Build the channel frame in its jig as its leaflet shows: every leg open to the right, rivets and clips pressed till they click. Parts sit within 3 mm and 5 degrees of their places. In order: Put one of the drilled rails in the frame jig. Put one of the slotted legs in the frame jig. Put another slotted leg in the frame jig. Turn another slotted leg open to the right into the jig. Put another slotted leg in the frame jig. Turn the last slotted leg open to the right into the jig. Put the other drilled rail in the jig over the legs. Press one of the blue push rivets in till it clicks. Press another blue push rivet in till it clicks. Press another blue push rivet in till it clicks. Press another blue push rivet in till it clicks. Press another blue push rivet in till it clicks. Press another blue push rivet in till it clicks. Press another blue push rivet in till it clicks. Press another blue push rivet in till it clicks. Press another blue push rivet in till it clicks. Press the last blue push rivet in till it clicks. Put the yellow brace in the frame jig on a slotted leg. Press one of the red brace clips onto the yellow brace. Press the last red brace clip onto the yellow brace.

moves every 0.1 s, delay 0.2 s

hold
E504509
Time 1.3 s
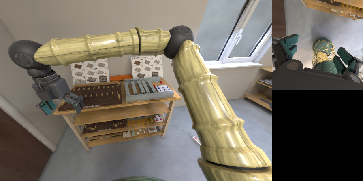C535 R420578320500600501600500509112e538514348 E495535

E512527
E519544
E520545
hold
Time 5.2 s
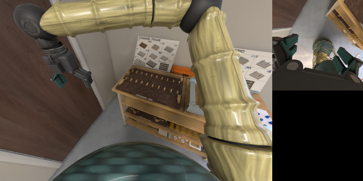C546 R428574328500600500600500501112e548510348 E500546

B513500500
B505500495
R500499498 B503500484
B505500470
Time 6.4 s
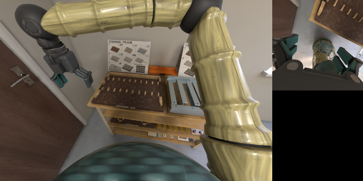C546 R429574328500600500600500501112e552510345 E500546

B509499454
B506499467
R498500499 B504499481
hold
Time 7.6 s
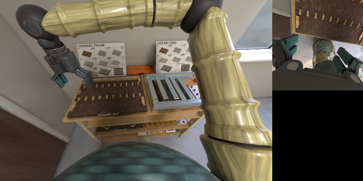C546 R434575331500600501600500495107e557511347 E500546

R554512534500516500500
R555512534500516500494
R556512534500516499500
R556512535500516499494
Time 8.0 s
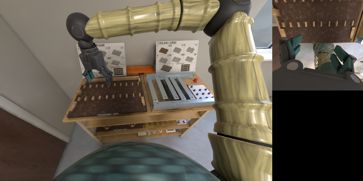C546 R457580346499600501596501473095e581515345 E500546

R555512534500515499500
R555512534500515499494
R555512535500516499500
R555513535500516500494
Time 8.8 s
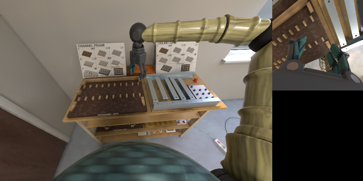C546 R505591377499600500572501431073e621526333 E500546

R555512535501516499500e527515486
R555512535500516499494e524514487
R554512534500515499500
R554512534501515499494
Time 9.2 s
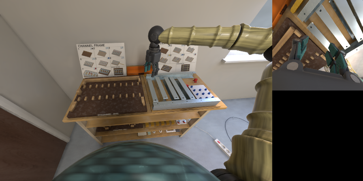C546 R530597392499600500554500416062e634533327 E500546

R554512535501516499500
R554511535500516499495
R552511534500515500500
R548511531501514500496
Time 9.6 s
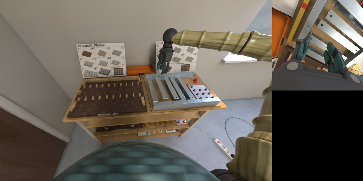C546 R554602407500600499532500405051e641538322 E500546

R540511526501512499500
R530510520501509499500
R517511513501505499500
R507511506501502499500
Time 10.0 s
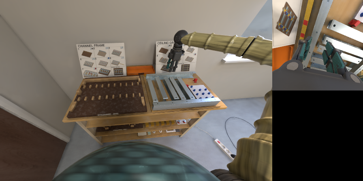C546 R574608420499600499513499401046e644541321 E500546

R501507502
Re501505501
hold
hold
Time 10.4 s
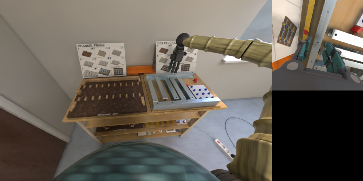C546 R578612422500600500510500400046e644543321 E500546

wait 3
R499499500
hold
hold
R500511500
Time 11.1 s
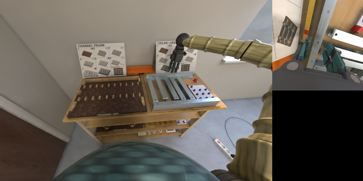C546 R578612422500600500510500401046e644544322 E500546

R501523500
R502528500
R501524500
R499513500
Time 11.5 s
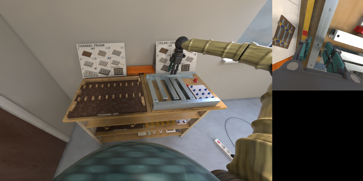C546 R578620422500600500510500401046e645547322 E500546

R498503500
hold
R500500499500500500460
R500500500500500500460
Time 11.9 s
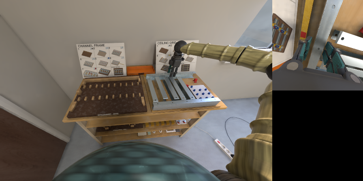C546 R578623422500600500510500401046e645548323 E500546

R499500500500500500460
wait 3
R499499500
hold
hold
R498486499
R495474499
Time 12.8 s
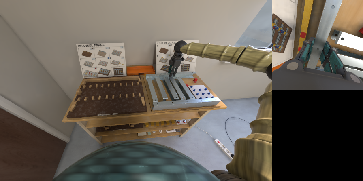C546 R578623422500600500510500401029e645548323 E500546

R480466497
R463466494501500499500
R447474493501500499500
R437484492
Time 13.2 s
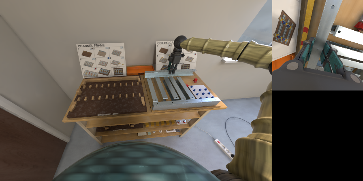C546 R570612421500600500509500400029e641542324 E500546

R434492491
R434495491e469495523
R434497491e467496523
R434498491
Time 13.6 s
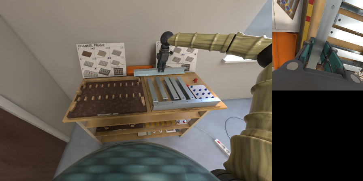C546 R542608417501600501509501400029e628537333 E500546

R433497490501499501500
R433497490
R434497490
R434497491
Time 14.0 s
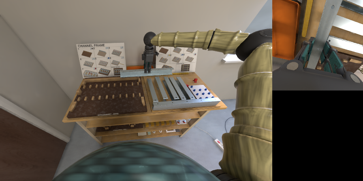C546 R513608413500600501509501400029e611534343 E500546

R434497491
R434497491501500500500
R434497491
R435497491
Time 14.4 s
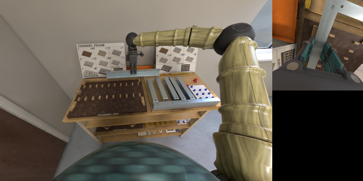C546 R484608409500600501509501400029e589531351 E500546

R438497491
R442498492
R451499493501499501500
R462501494
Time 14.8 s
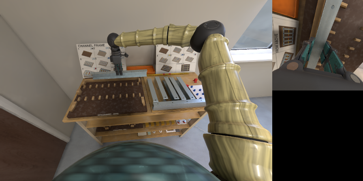C546 R457608405500600501509501400029e566531355 E500546

R476503497
R488506499
R496504499
hold
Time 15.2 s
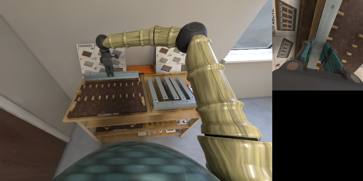C546 R445610403500600502510502401029e555533357 E500546

hold
hold
hold
hold
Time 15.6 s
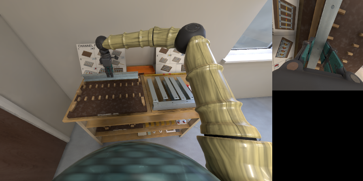C546 R444611403500600502510502401029e555533357 E500546

R501498500
hold
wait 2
R500506500501500500500
R500514500502500500500
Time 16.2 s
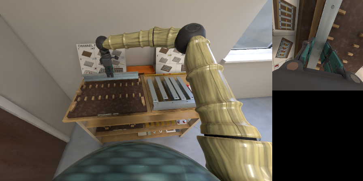C546 R445611403500600502510502401029e555533357 E500546

R500517500
R500514500
R500510501
R500507501
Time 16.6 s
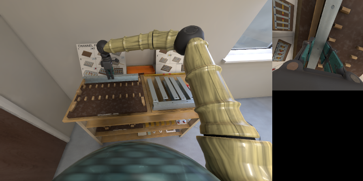C546 R445618404499600503510504401029e555536358 E500546

hold
R500499500
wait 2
R500501500500501500518
hold
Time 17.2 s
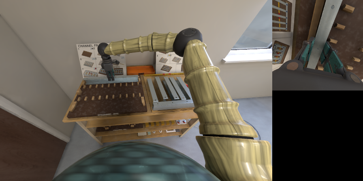C546 R445620404499600503510504401029e555537358 E500546

R500500500
hold
hold
hold
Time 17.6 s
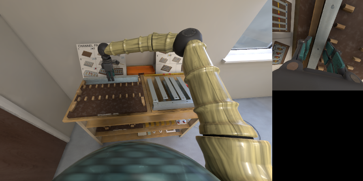C546 R445621404499600503509503400047e555538358 E500546

R501494500500499500500
R501484499
R510478496500494500500
R526479491500486499500
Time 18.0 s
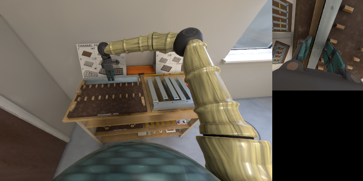C546 R445617404499600503510503401047e556536358 E500546

R542485485500478499500
R554490481500472499500
R560494479499468499504
R562497478498467499500
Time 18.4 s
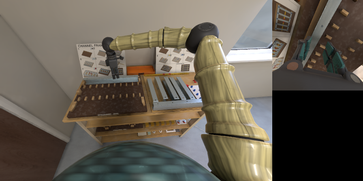C546 R462610398499600504540504408047e574532355 E500546

R562499478498467499500
R561499478499466499500e562511481
R561498478499466498500e560512478
R562499478498467498500
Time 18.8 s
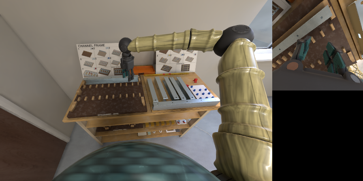C546 R489609389499600503580503439051e602535347 E500546

R560499479498468499500
R557499480498469499500
R550500482499472499500
R541502485499477499500
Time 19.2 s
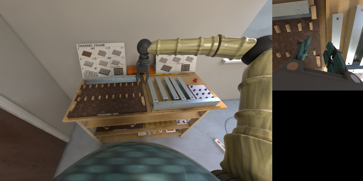C546 R515608380499600502599501484051e627540335 E500546

R529506489499484499500
R515510495499492499500
R505510498499497499500
hold
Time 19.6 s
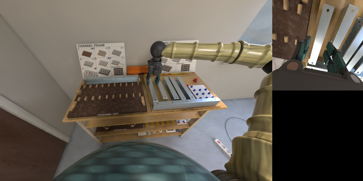C546 R528611375499600501600501509051e639543327 E500546

hold
R500500500
hold
hold
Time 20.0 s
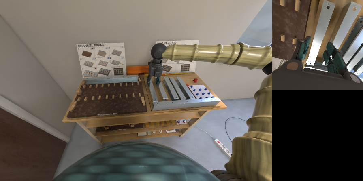C546 R529612375500600501600500510051e639544327 E500546

R499499500
hold
R499500500
R499500500
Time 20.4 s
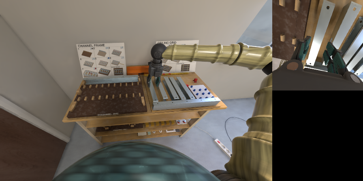C546 R528612375500600501600500510051e639544327 E500546

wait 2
R499507499
R498515498e499509504
R498521499e498511505
R498522499e499510504
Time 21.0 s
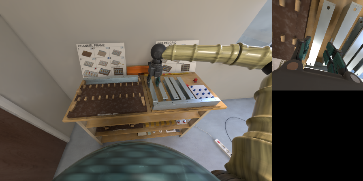C546 R528614375500600501600500510051e639546328 E500546

R499519499500500499500e499510504
R500514499e499507503
R500508500e500503501
hold
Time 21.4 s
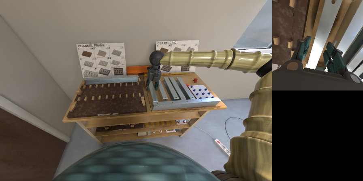C546 R528623375501600500600499510051e638550329 E500546

hold
R499499500500500500460
R499500500500500500460
R500500500500500500460
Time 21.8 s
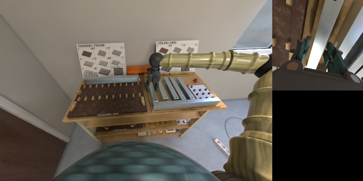C546 R528624375501600500600499510051e638550330 E500546

R500500500500500500462
hold
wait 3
R500488500
R498478499500500500500
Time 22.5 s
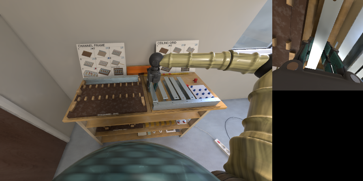C546 R528624375500600500600500510035e638550329 E500546

R488476498
R475481497
R458486497
R444491495e458491529
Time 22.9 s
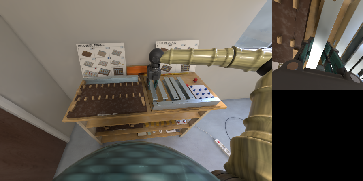C546 R524617374500600500600500510035e634545331 E500546

R436495493
R434497493500500501500
R434497493
R434497493
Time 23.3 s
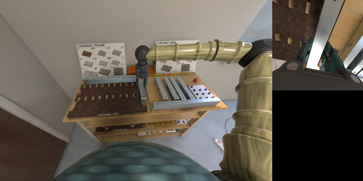C546 R500614372501600500600499510035e613540344 E500546

R434497493501500502500e442498522
R434497493
R434497494
R434497494
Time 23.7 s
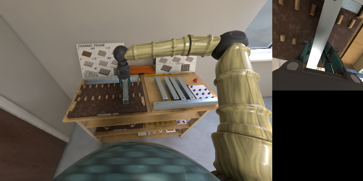C546 R471613369500600500600500509035e587539354 E500546

R434498493
R434498493
R434497493
R435497493
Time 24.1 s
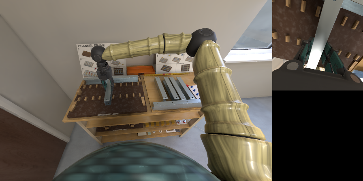C546 R442613366500600500600500510035e558538358 E500546

R437497494500500502500
R442498494
R452499495
R462501497
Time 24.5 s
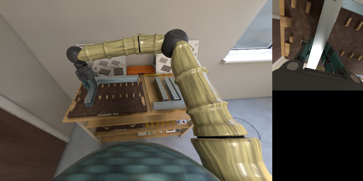C546 R414612363499600499600501510035e532540357 E500546

R475504499
R487507500
R496504500
R500500500
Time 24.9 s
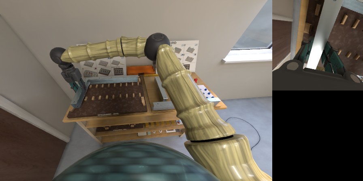C546 R399614361498600500600502510035e520542355 E500546

hold
hold
hold
hold
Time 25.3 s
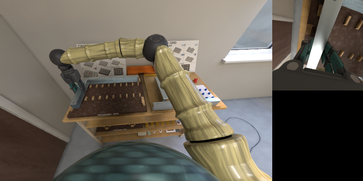C546 R398615361498600500600502510035e520542355 E500546

R501499500
hold
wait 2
R501505499
R501512500500499500500
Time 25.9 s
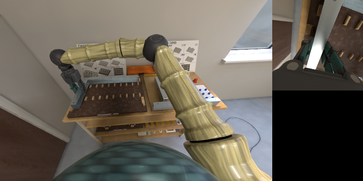C546 R399615361498600500600502510035e520542355 E500546

R500514502
R499511504
R499506510
R499500515
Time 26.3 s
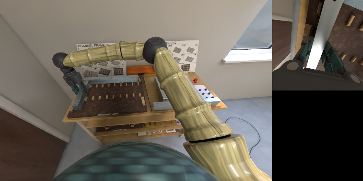C546 R399621362498600500599502510035e520546356 E500546

R499499516
R500499514
R500499510
R500499508
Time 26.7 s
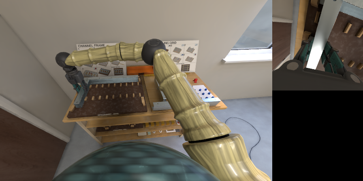C546 R398621368498600500599502510034e519547356 E500546

hold
R501499501
hold
hold
